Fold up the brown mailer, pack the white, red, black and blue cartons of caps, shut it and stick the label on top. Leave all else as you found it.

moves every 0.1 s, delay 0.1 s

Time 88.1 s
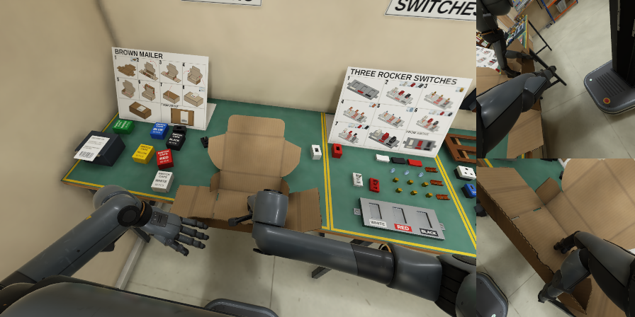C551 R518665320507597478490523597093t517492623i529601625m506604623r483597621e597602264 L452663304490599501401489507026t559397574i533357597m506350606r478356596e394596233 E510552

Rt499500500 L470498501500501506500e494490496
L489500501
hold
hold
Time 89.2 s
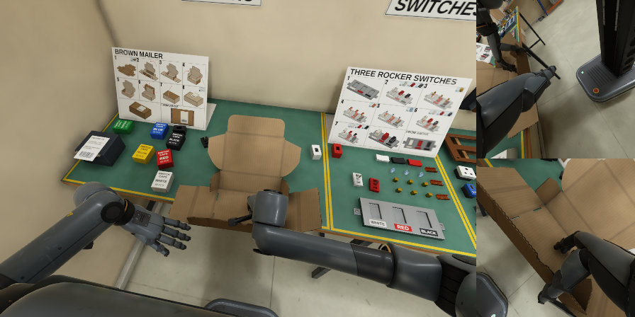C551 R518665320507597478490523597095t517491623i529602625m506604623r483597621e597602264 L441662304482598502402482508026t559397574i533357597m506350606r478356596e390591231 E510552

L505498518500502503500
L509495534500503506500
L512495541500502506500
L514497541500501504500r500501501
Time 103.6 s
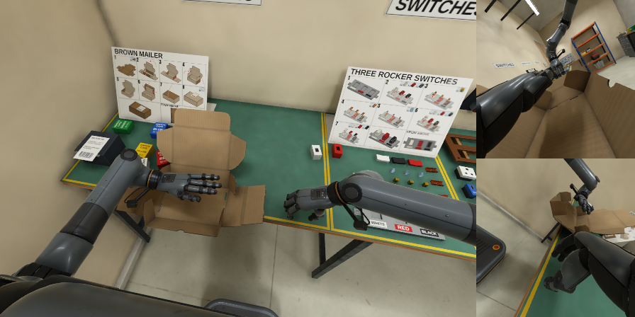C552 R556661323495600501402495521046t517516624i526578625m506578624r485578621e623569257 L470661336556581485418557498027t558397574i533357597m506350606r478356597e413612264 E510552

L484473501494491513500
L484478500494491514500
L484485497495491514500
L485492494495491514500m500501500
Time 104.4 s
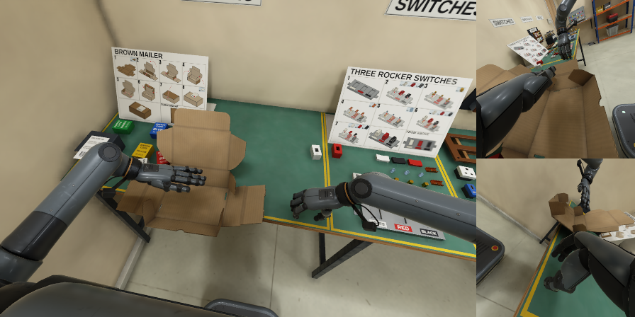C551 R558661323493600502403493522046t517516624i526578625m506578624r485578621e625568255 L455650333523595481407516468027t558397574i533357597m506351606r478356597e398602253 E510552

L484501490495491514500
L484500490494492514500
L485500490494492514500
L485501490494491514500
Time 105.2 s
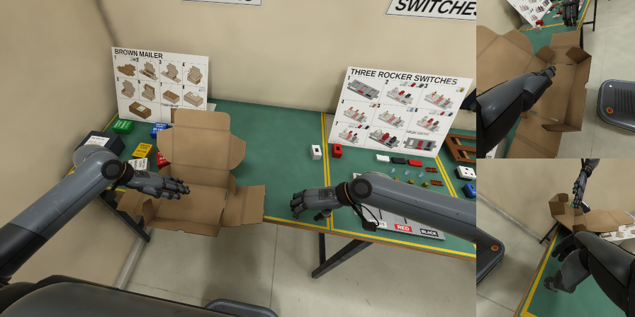C551 R558661323493600502403493522046t517516624i526578625m506578624r485578621e625568255 L443651326495595470417480448027t558397574i533357597m506351606r478356597e390594247 E510552

Lm500496495
hold
hold
R500499499 L500500499
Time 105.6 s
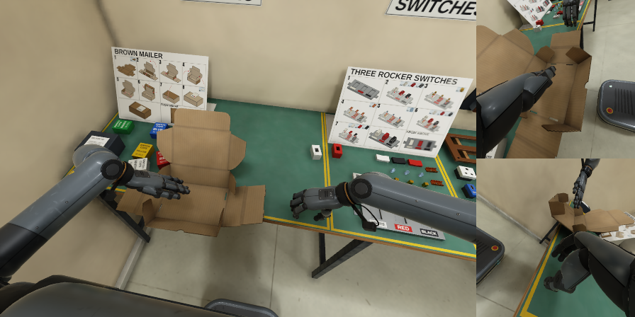C552 R558661323493600502403493522046t517516624i526578625m506578624r485578621e625568255 L443651326495595470417480448026t558397574i533357597m506351606r478356597e390594247 E510552

hold
L500500499
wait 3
Rt513506501i501510500m500503501
Rt539525495i503528497m500515502r499510501
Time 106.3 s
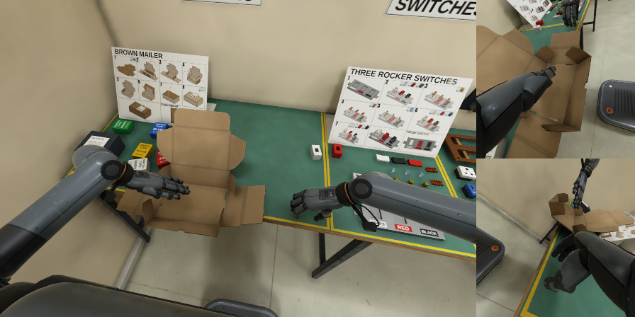C552 R558661322493600502403493522046t517516624i526578625m506578624r485578621e625568254 L443651325496595470417480448027t558397574i533357597m506350606r478356597e390594247 E510552

Rt552547479i505549484m500549495r497529499
Rt539563462i505550476m500565481r496546490
Rt502565456i504534478m500553476r495549480
Rm500526481r497531483
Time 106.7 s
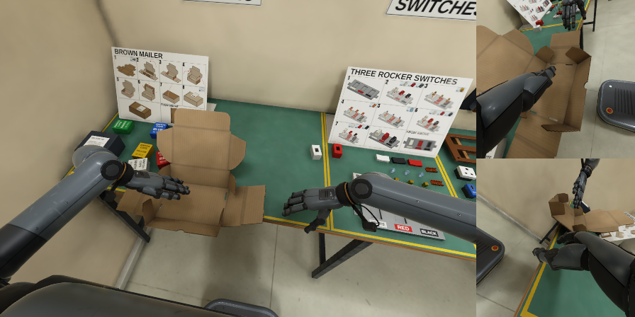C552 R558661322493600502403493522050t573559605i531626612m506626621r482608620e625568254 L443651325496595470417480448027t558397574i533357597m506350606r478356597e390594247 E510552

Rt484521486i501505494 Lm500501500
Rt494505497i500503496m500503496r499508492 Lm500497496
R499502500500500501500t497502499r499506493 L500502500m500496495
R497511504501499506500m500501499 L497518501500499500500
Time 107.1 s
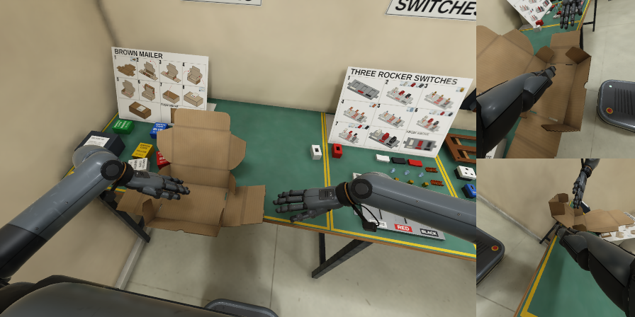C552 R558661322493600502403493522028t560602575i533641598m506652602r479640602e625568254 L443651325496595470417480448026t558397574i533357597m506352608r478356597e390594247 E510552

R495521508502497512500 L493535502500498500500
R493526510503497514500 L493539501
R491525510503498513500 L495532500500499500500
R486521508502499511500 L497524498
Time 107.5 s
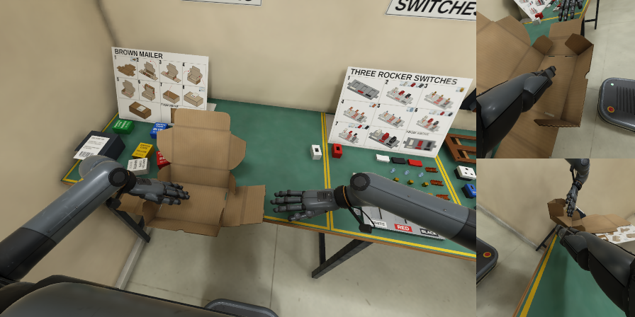C552 R556668325479598504404479518028t559603574i533643596m506653601r478644597e621578255 L441662326496595470418480447027t558397574i533357597m506351606r478356597e392596247 E510552

R482516505502499508500 L497518497
R479512504501499505500e486516508 L498511497m500497496
R479510504501500504500e488511508 Lm500502502r500499499
R485506505e492507505 Lm500499498r500499499
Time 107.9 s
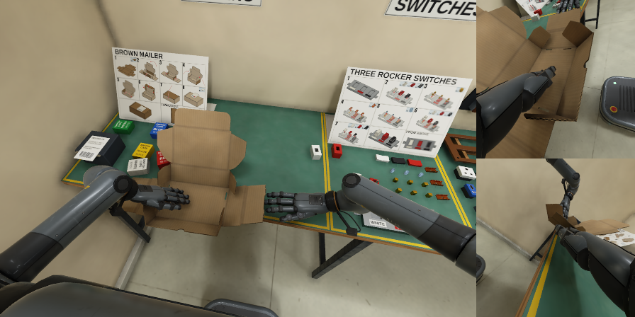C551 R548676328467594506407466516028t559603574i533643596m506653601r478644597e614589258 L440669326498596472418483446028t558397574i533357597m506347602r478355596e394598247 E510552

Lm500500498
Lr500501501
Lm500503502
Lm500501499r500501501
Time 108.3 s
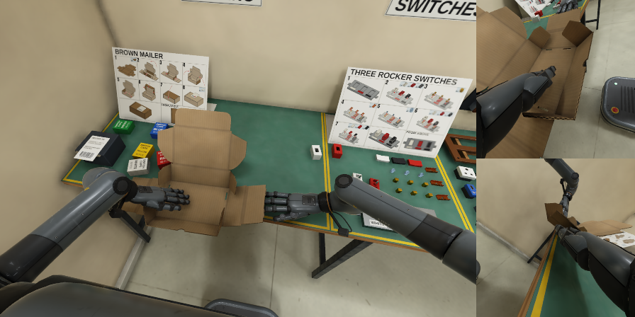C551 R544677329465593506408464516028t559603574i533643596m506653601r478644597e612591259 L440670326499596473418484446029t558397574i533357597m506346601r478354595e394598246 E510552

Lm500504502r500501501
Lm500500498r500502501
R500501502 Lm500502499r500503502
Lm500501498r500504504
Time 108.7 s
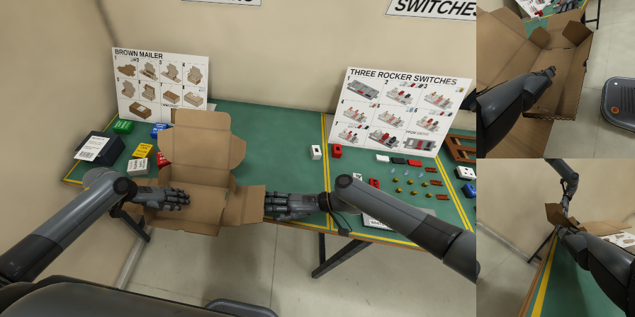C551 R544677329465593506408464516028t559603574i533643596m506653601r478644597e612591259 L440670326499596473418483446029t558397574i533357597m506346599r478354594e394598246 E510552

Lm500502500r501506506
Lm500501501r501506507
Lm500501502r501507507
L499504498498500503500m500501502r501507508
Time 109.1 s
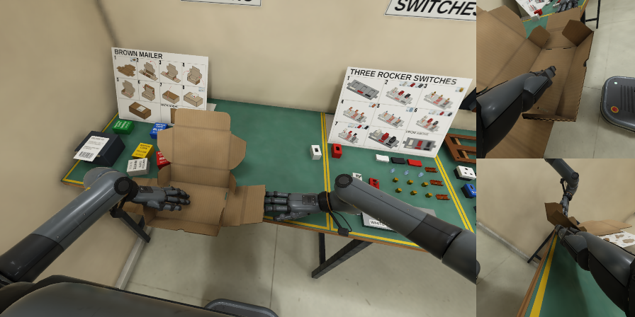C551 R544677329465593506408464516028t559603574i533643596m506653601r478644597e611591259 L440670326498596472418483446029t558397574i533357597m506347598r478355594e394598246 E510552

L498507497499500504500m500501503
L498510495500499504500
L498512494500499505500r501507508
L498511495499500505500r501507508
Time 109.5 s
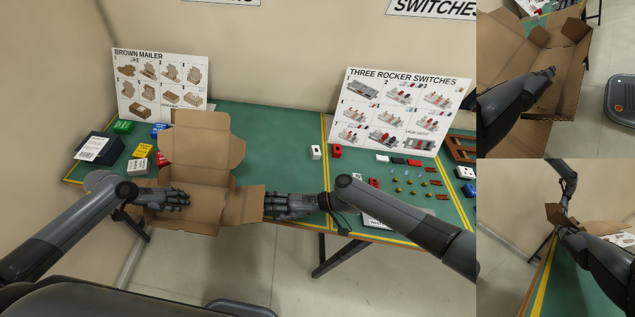C551 R544677330465593507408464516028t559603574i533643596m506653601r478644597e611591259 L440671326496597477418484445030t558397574i533357597m506345597r478354594e394598245 E510552

L498510496m500503505
Lr501507509
Lm500504506
R500500501 Lr501507508
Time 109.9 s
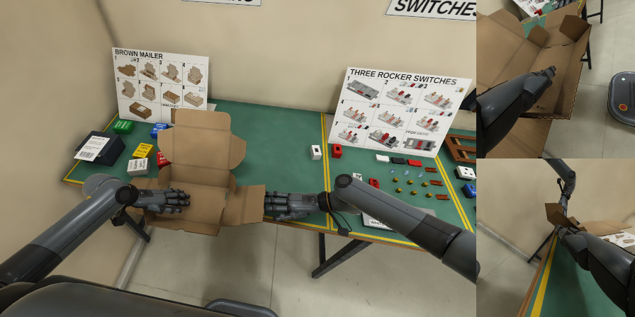C551 R544677330465593507408464516028t559603574i533643596m506653601r478644597e611591259 L440672326496598481418486444030t558397574i533357597m506343596r478353594e394598243 E510552

R497495502 Lm500505506r501507508
R492483503 Lm500506507r501507508
R486474503499500498500 Lm500506508r501509510
R482472503499500497500
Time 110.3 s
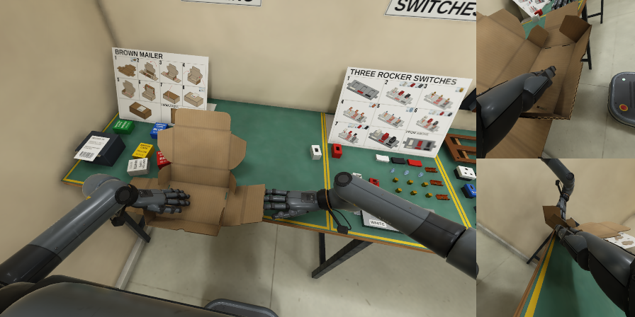C551 R542672330465594507408465516028t559603574i533643596m506653601r478644597e612590259 L440672326496598481418486444030t558397574i533357597m506344597r478354594e394598242 E510552

R478473505499500495500 Lm500507509r501509510
R474475505498500493500e503476521 Lm500509511r501509510
R470479506498500492500e498475526 Lm500510511
R467484506499500492500e492479529 Lm500510511
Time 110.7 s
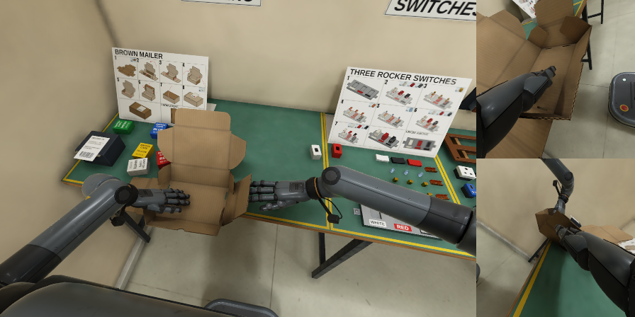C551 R532661331474596505405473517028t559603574i533643596m506653602r478644597e615580265 L440671326497598481418486444030t558397574i533357597m506345599r478355596e394598242 E510552

R466488506499499493500e487484529 Lr501509509
R465494506498499494500e483490527
R467499506499500495500e480497524 Lr501508508
R469504505499500496500 Lm500510510r501508507
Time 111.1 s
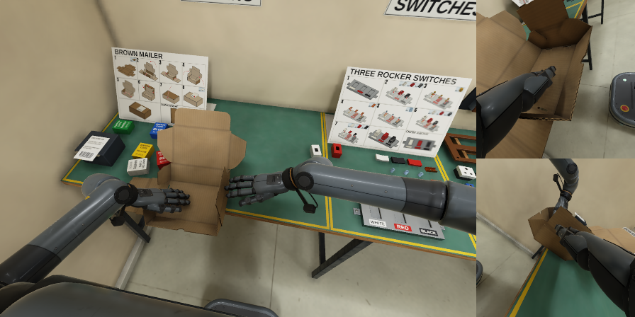C551 R518657334483599503403483516028t559603574i533643596m506653602r478644597e610573277 L440671326497598482418487444029t558397574i533357597m506346600r478356598e394598242 E510552

R473506505499500496500
R477508505500500496500 Lm500509509r501507507
R482508504500500496500m500501499 Lm500510510r501508507
R488506503
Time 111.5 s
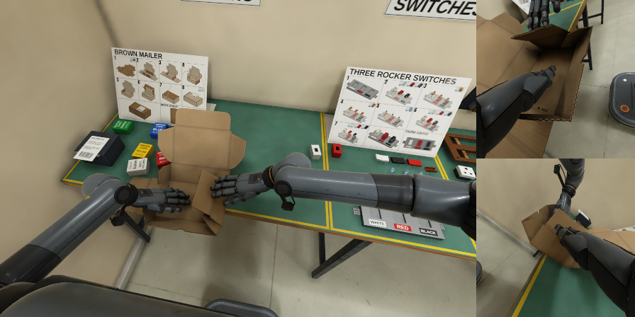C551 R507659335489599502402488517028t559603574i533643596m506652602r478644597e602575284 L440671326497598482418487444029t558397574i533357597m506346600r478357598e394598242 E510552

R497502502 Lr501507507
R507496500499500500500 Lm500510511r501508508
R516490499500500501500m500501499
R525487498500500501500 Lr501508508
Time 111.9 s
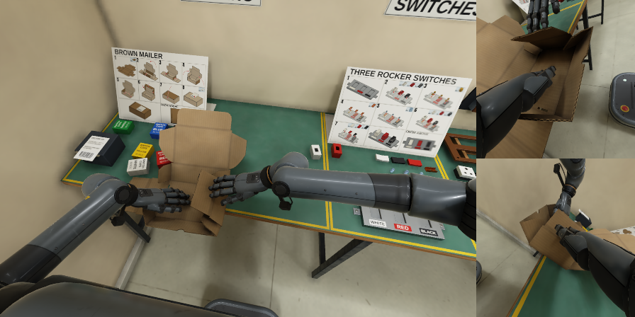C551 R508658335489599502402488517028t559603574i533643596m506653602r478644597e601575285 L440671326497598482418487444029t558397574i533357597m506346600r478357598e394598242 E510552

R532484497m500501499
R536482496 Lr501507508
R536478496499500497500e523476484
R534472497498500495500e521472485 Lr501506506
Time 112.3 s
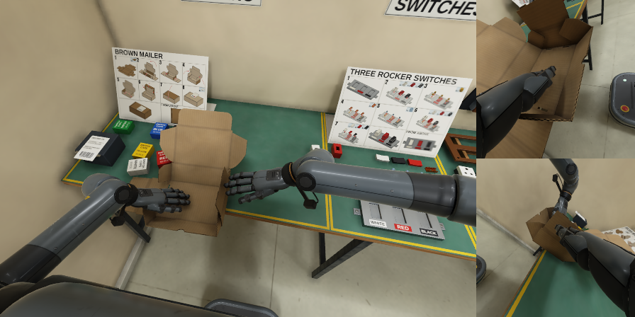C551 R522650333488599503402488517029t559603574i533643596m506654601r478644597e611569278 L440671326497598482418487444029t558397574i533357597m506346600r478357598e394598242 E510552

R532465498498500493500m500499501e518467487 Lm500510510r501505506
R529459498498500492500 Lm500511511
R521463498498500493500 Lm500510511r501505505
R510481500 L497510496m500512512
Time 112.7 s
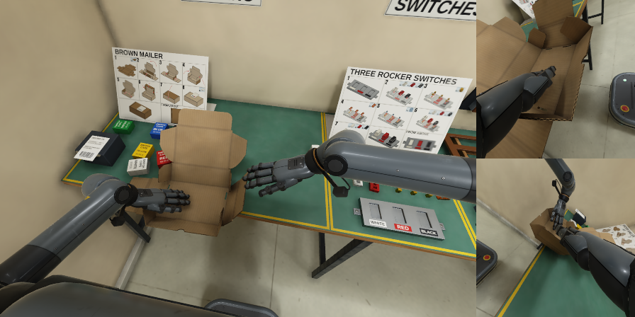C551 R536634331498600501402497517028t559603574i533643596m506653602r478644597e619556272 L440671326497598482418487444029t558397574i533357597m506346600r478356598e394598242 E510552

Lm500511511r501505505
R500501503 Lm500510511
Lm500512512
hold
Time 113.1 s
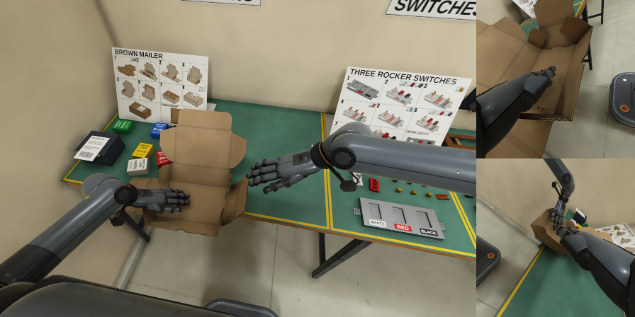C551 R537631330499600500402499517028t559603574i533643596m506653602r478644597e620552270 L440671326497598482418487444029t558397574i533357597m506345600r478356597e394598242 E510552

Lm500513512
R499501502 Lm500513512r501505505
Lm500513513
Lm500513513
Lm500514513
Lr500504504
Rt503497501i499496505m500495505r501495506
Rt502496502i500497504m500490510r501491509 Lm500514514
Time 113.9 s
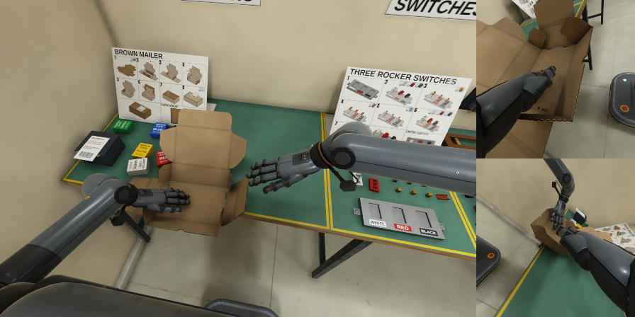C551 R537632331499600500402499517028t559603574i533642596m506653602r478644597e620552270 L440671326497598482418487444029t558397574i533357597m506347600r478357598e394598242 E510552

Rt502495502i500497504m500490510r501490509
Rt502495502i499491508m500489509r501490508
Rt504493503i499491508m500489508r501490508
Rt507491504i499490508m500489508r501489507
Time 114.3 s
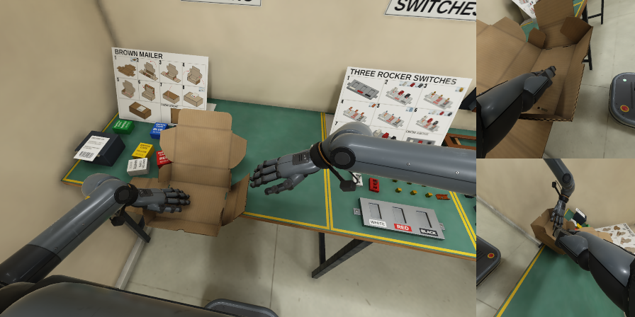C551 R537631331499600500402499517023t561597577i532635605m506639614r480631609e620552270 L440671326497598482418487444029t558397574i533357597m506346600r478357598e394598242 E510552

Rt509489505i499490507m500488507r501489507 Lm500515515
Rt511487506i499490507m500488506r501489506
Rt510486507i499489506m500488506r501488505 Lr500503504
Rt509485508i499489506m500487505r501488505
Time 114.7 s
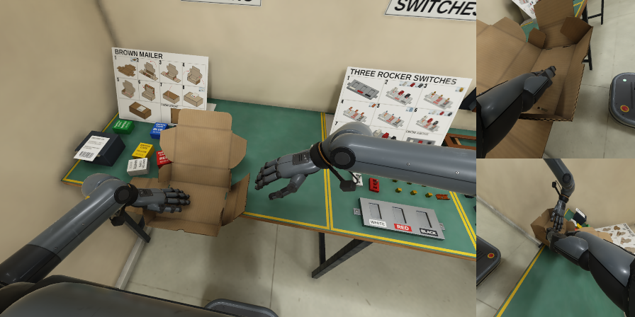C551 R537631331499600500402499517023t572584583i531622614m506624623r481617617e620552270 L440671326497598482418487444029t558397574i533357597m506346600r478357598e394598242 E510552

Rt508484508i499489505m500487504r501488504
Rt506484508i499488504m500487504r501488503 Lm500516515r500503503
Rt504484507i499488504m500487503r501488503 Lr500502502
R498501502t502484507i499488503m500487502r501488502
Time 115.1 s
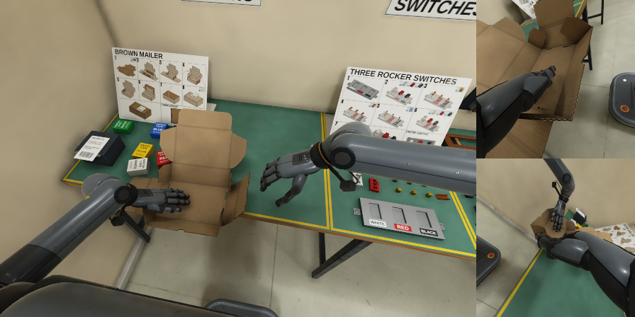C551 R537632331499600500402499517026t581565593i529607620m506608629r483601622e620552270 L440671326497598482418487444029t558397574i533357597m506346601r478356598e394598242 E510552

R492502504500500503500t500484507i499488502m500487502r501488501 Lm500516515r500502503
R486503506501499506500t499483507i499488502m500487501r501488501
R483504507501499508500t498483507i499489501m500487500r501488500 Lm500517515r500502502
R483505508501500509500t497482506i499491501m500490500r501489499 Lr501506505
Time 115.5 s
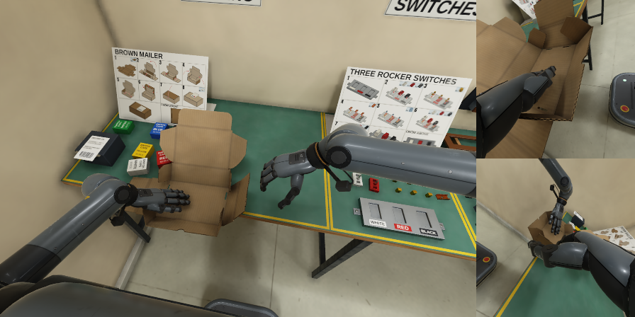C551 R533632332494600501402494516030t581544602i528592624m506591631r484586624e619554271 L440671326497598482418487444029t558397574i533357597m506346601r478356598e394598242 E510552

R482505507501500509500t495482506i499491501m500493499 Lm500517515r501506506
R483505507501500508500t494485506i499492501m500495499r500494499 Lr500501500
R482504507501500508500t492491505i499492501r500495498 Lm500516514r500500498
R482504507502500509500t491495505i499491500m500497498 Lm500516514r500499498
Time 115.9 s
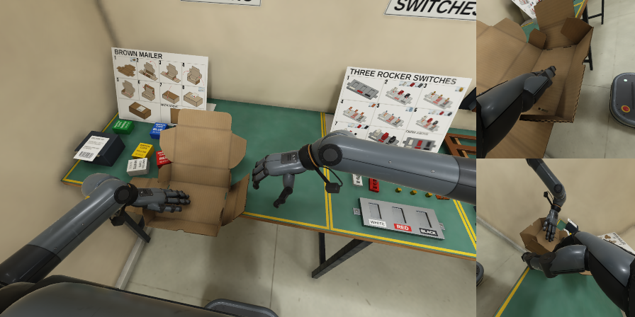C551 R525634335481598503403481516040t575524610i527581625m506581630r485576623e617560273 L440671326497598482418487444028t558397574i533357597m506348602r478358600e394598242 E510552

R482504507502500509500t490497505i499492500m500497498r500498498 Lr500500497
R482505507501500508500t490498505m500497498e492515504 Lr500500497
R483505508501500508500t489499504m500496498e492516503 Lm500516515
R483505507501500508500t489499504m500496498e492518501 Lr500500498
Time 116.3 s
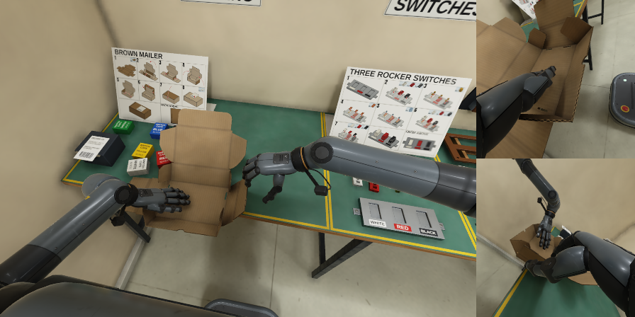C551 R517636337468595505406468515038t562520616i526572625m506577628r485573621e614568274 L440671326497598482418487444028t558397574i533357597m506347601r478357597e394598242 E510552

R489503505501500506500t489499504m500497498e495513500 Lr500501500
Rt489499503m500497498 Lr500497496
Rt489500503 Lr500500502
R500501501t489500502 Lm500518517r500499500
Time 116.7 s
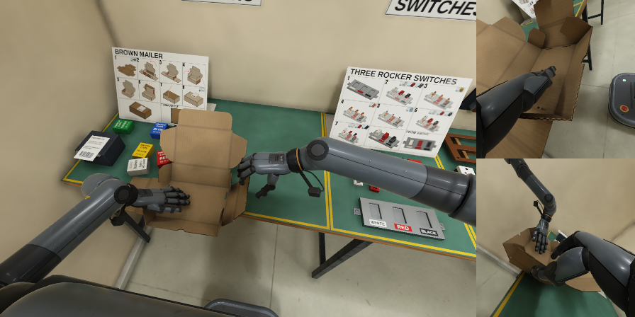C551 R514636339462592506409461515036t548519621i526572625m506573625r485573621e612573275 L440671326497598481418487444029t558397574i533357597m506346600r478356594e394598242 E510552

R499501501t489500502 Lm500519518r500500501
Rt489501501 Lr500501502
R497505502t489501501
R494513502t489501501 Lm500520518r500501502
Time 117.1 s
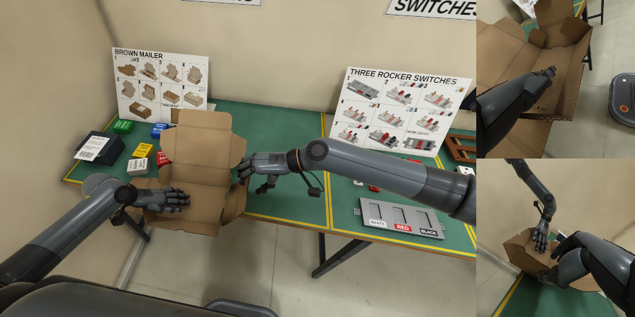C551 R514636339462592506409461515035t534520623i526572625m506572625r485573621e612572275 L440671326497598481418487444029t558397574i533357597m506346600r478355596e394598242 E510552

R491520502t489501500 Lr500499500
R490522503t489501500 Lr500500501
R492517503t492501500 Lm500520518
R495509502
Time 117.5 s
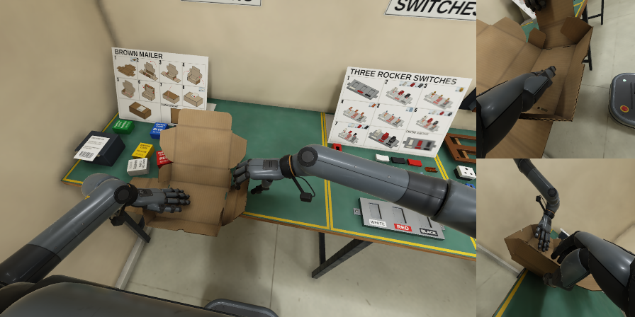C551 R510644339462592506409461515034t520521624i526572625m506572625r485573621e609577276 L440671326497598481418487444029t558397574i533357597m506346601r478355596e394598242 E510552

hold
hold
hold
Rt500515500i499495501m500494501r501495501
Rt500517499i499490499m500490498r501490498 Lm500521518
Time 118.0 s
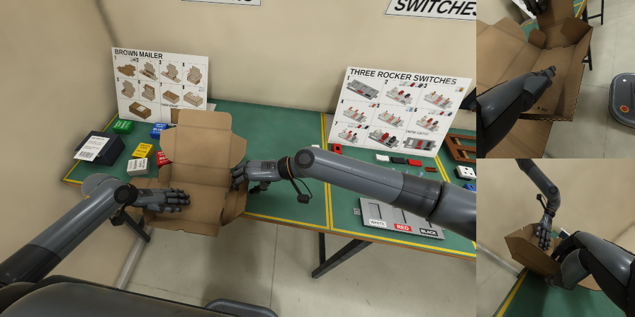C551 R509645339462592506409461515033t517522624i526572625m506572625r485572621e608579276 L440671326497598481418487444029t558397574i533357597m506347601r478355596e394598242 E510552

Rt500518498i499489498m500490497r501490498
Rt501514497i499488497m500489496r501490497
Ri499490497m500491497r501491498
Rt501506498i499491497m500491497r501492498
